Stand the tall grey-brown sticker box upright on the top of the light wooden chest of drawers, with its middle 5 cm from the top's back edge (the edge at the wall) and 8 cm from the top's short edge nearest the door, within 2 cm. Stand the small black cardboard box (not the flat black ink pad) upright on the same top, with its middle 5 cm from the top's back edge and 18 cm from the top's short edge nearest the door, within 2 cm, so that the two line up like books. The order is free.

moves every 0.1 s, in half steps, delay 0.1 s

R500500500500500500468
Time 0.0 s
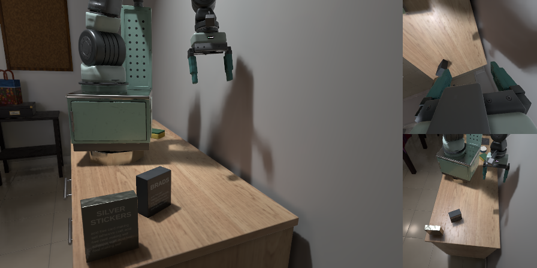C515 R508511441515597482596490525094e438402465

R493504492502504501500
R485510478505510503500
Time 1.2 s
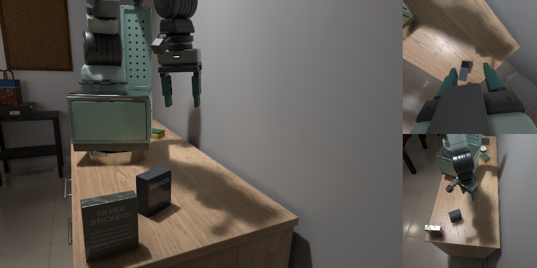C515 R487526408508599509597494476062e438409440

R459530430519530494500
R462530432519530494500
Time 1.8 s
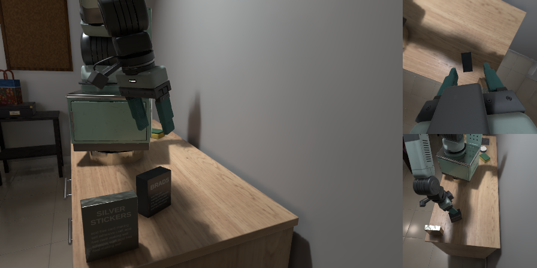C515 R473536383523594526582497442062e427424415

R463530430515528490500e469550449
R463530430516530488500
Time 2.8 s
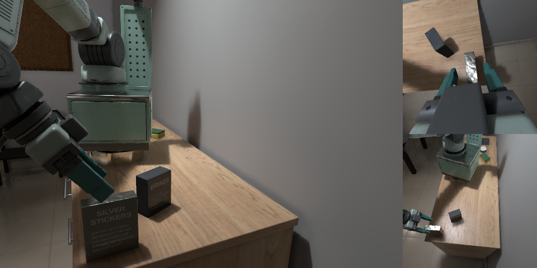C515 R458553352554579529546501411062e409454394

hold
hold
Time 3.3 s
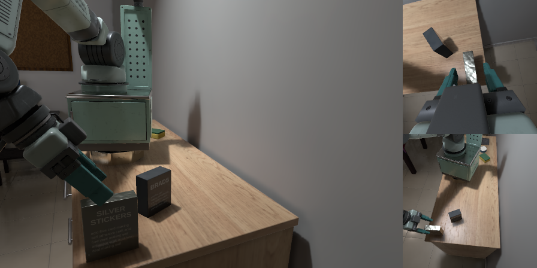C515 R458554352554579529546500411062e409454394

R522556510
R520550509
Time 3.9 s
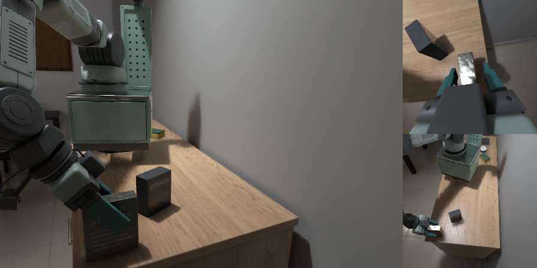C515 R464568354554579529546501411062e412464390

hold
hold
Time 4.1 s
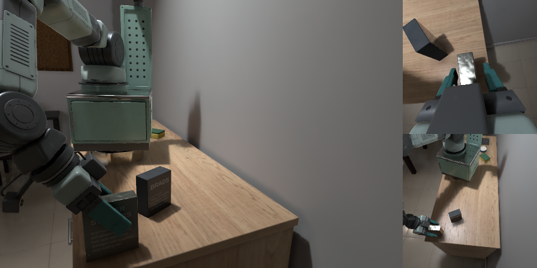C515 R464569354554579529546501411062e412464390

hold
R500498500500502500470
hold
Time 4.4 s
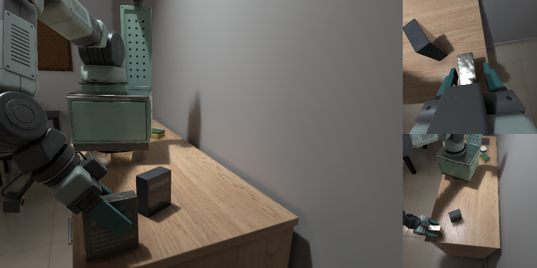C515 R464569354554579529546500411062e412464390

hold
hold
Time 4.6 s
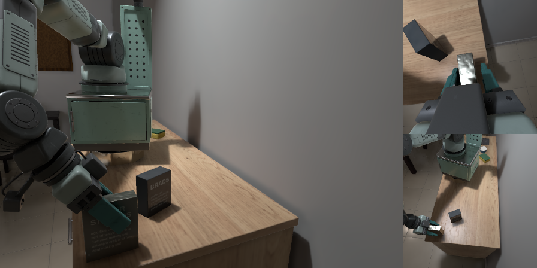C515 R464569354555579528545500411044e412463390

hold
hold
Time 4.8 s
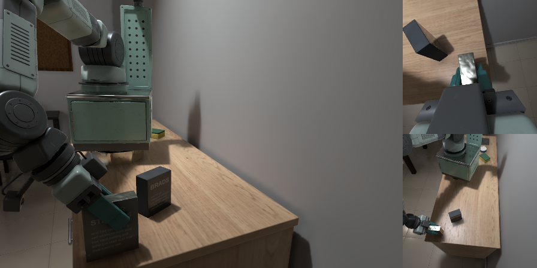C515 R464569354555579528545500411033e412463390

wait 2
R502486501e507486504
R509470505
R532456517
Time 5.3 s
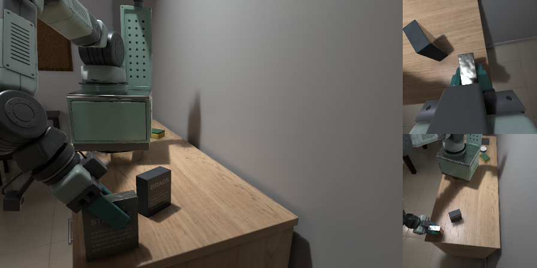C515 R464568354555579528545500411033e412462391

R554452531
R571462541
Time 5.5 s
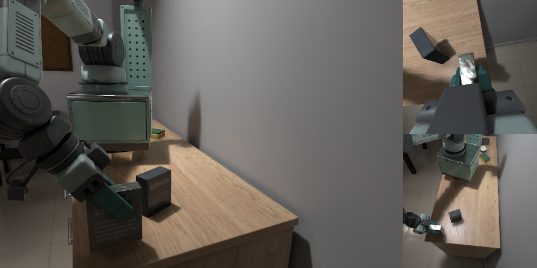C515 R469562357555579528545500411033e415455393

R582476547
R585486549
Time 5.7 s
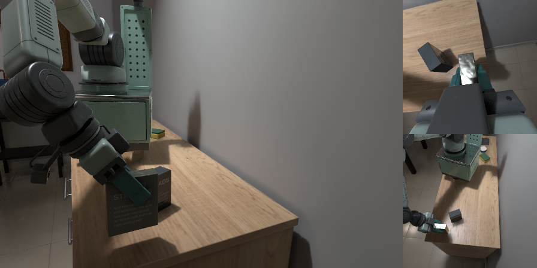C515 R477558362555579528545500411033e419452395

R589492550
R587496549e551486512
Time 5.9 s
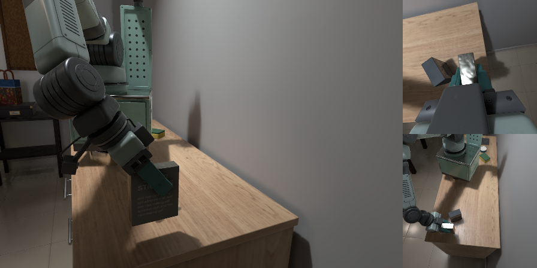C515 R484557366555579528545501411033e421451395

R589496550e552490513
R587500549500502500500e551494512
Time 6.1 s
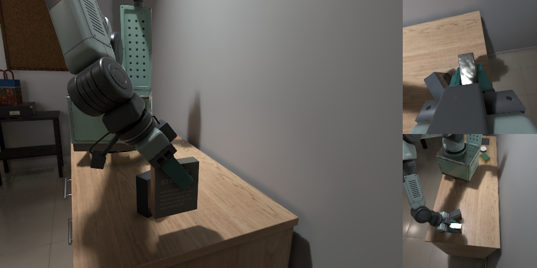C515 R496556373555579528545500411033e430449397

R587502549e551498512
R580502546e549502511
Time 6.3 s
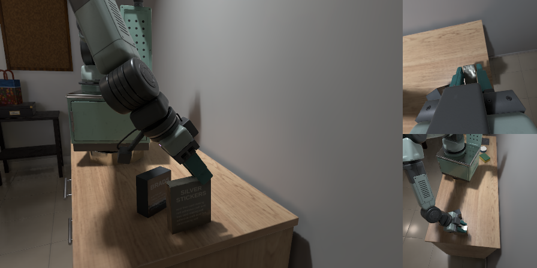C515 R506556378555579528545501410032e436449399

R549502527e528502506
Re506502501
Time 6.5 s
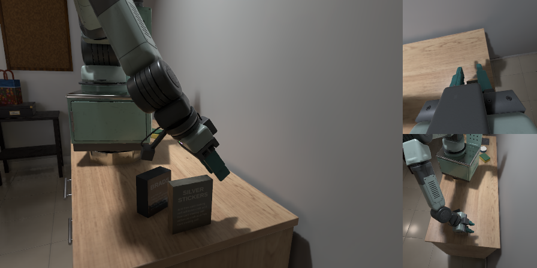C515 R514557383555579528545501411032e439449400

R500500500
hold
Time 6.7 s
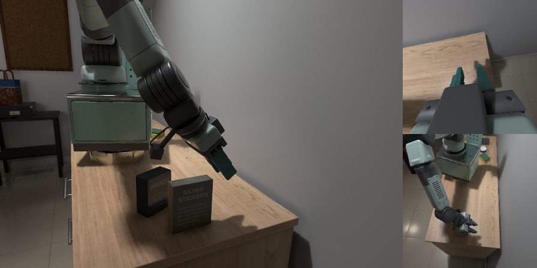C515 R514557383555579528544501410032e439449399

R496496498500500500530
R488486493
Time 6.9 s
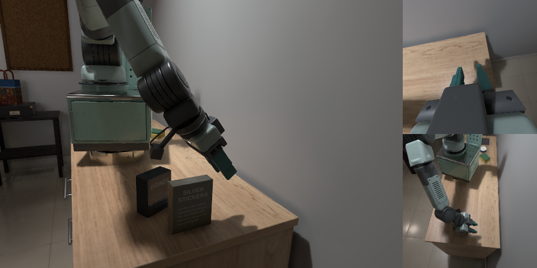C515 R514557383555579528545501410032e439449399

R472478485
R449478472
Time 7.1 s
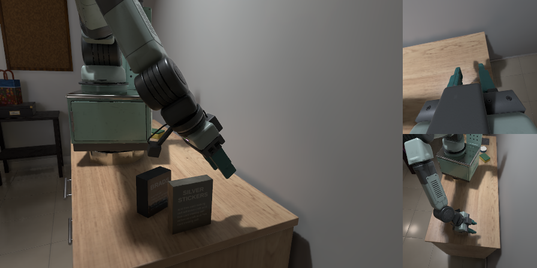C515 R512554382555579528544501410055e437447400

R430486462500498500500
R425494462
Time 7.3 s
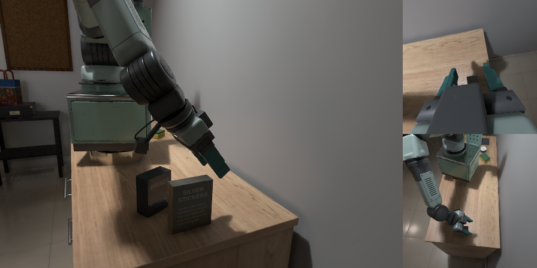C515 R506553379555579528545500411062e435446400

R435500465
R456506476
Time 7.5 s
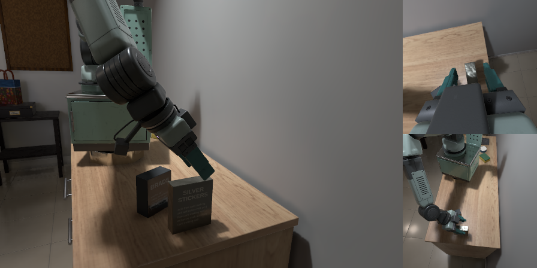C515 R498552375555579528545500411062e430446399

R475510487
hold
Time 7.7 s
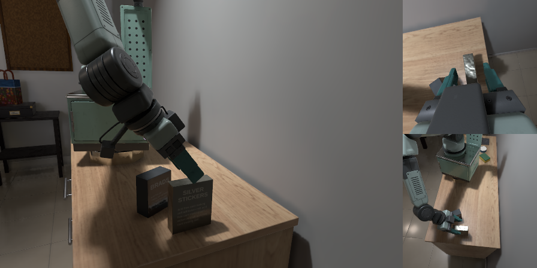C515 R494553372555579528545501411062e426447398

hold
R500500500
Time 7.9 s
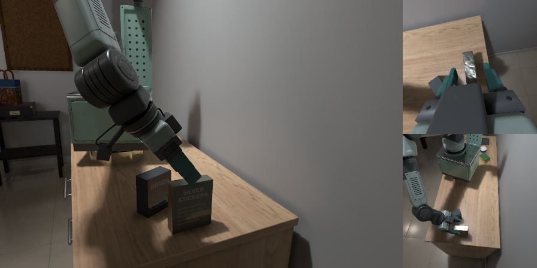C515 R493553372555579528545501411062e426447398

R500500500498500499500
hold
hold
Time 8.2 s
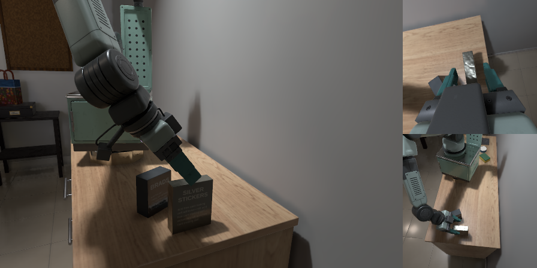C515 R493553372555579528545500411062e425447398

R505512503
R511528506
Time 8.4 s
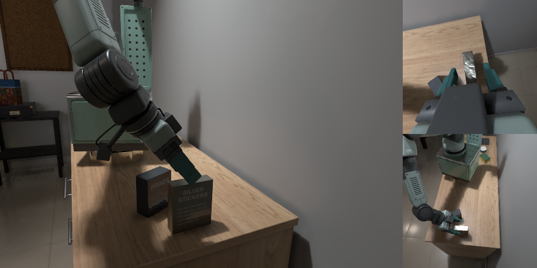C515 R493554372555579527545500411062e426448397

R516544509
R519552508
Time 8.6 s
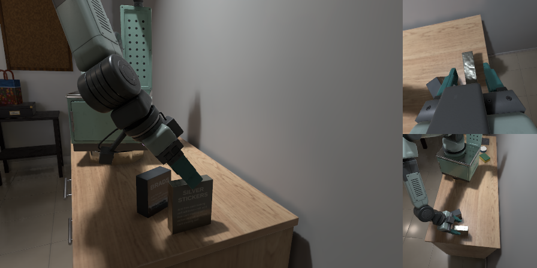C515 R495557373555579528545500411062e427451396

R519550508e518536487
R514540508
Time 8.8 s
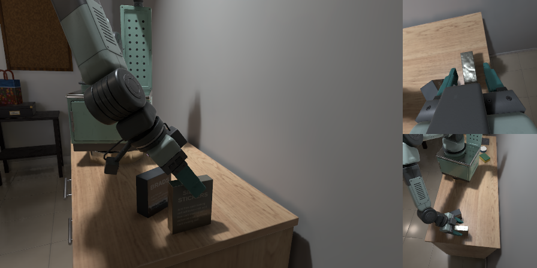C515 R497563374555579528545500411062e429455394

R509526505500502500500
R506516501
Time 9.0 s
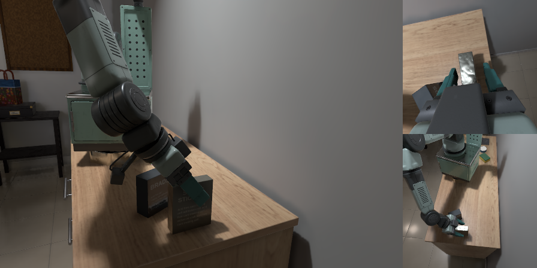C515 R498567374555579528545500411062e429457394

R504508502
hold
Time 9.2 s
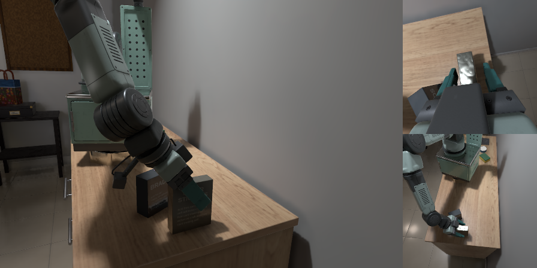C515 R499569375555579527545500411062e430458393

hold
hold
R500498500500500500470
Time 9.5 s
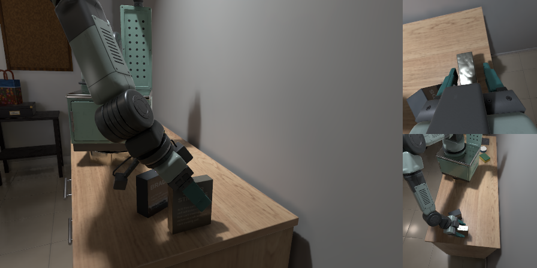C515 R499569375555579527545500411062e430458393

hold
R500500500
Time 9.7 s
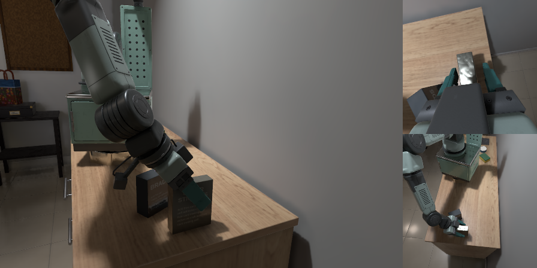C515 R499569375555579527545500411053e430458393

hold
hold
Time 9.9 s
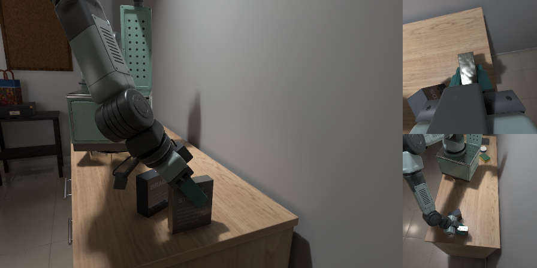C515 R499569375555579527545500411033e430458393

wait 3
R504486502
R511470506
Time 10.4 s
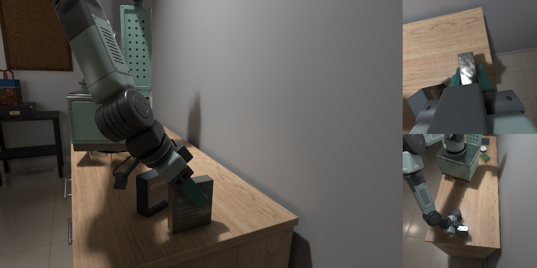C515 R499568375555579527545500411033e430458393

R537462520
R565464535
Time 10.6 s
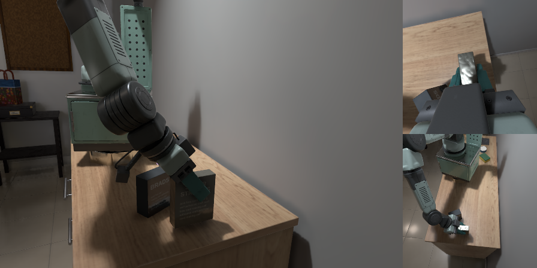C515 R503563377555579527545500411033e432454395

R583478545
R585492549
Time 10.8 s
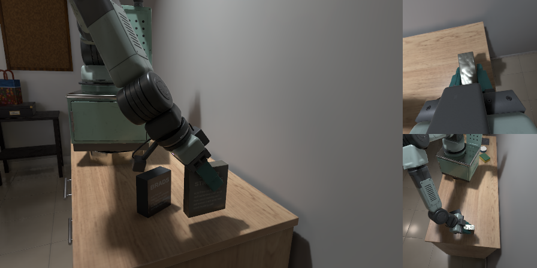C515 R512561382555579527545500411033e437452397

R587500549500502500500e563502518
R590502549
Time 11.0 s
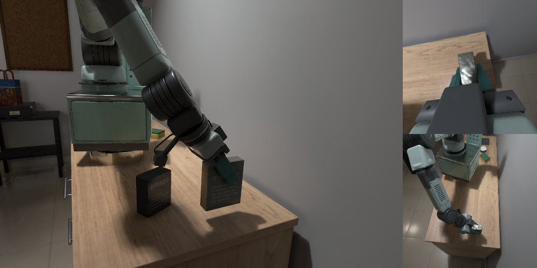C515 R521561387555579527544500410033e444452399

R588508548
R584512543
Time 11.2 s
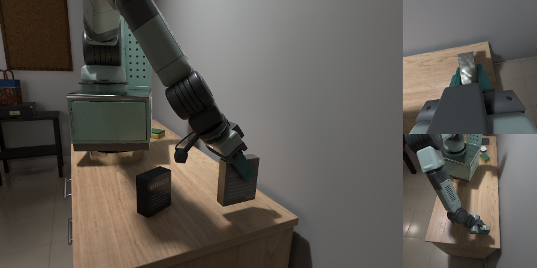C515 R531561392555579527544500410033e451454401

R564512533
R538510518
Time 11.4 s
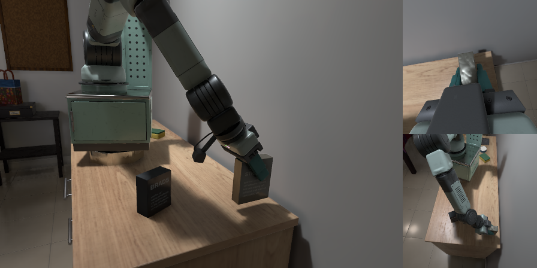C515 R537562396555579527544500410033e454455402

R518506510
hold
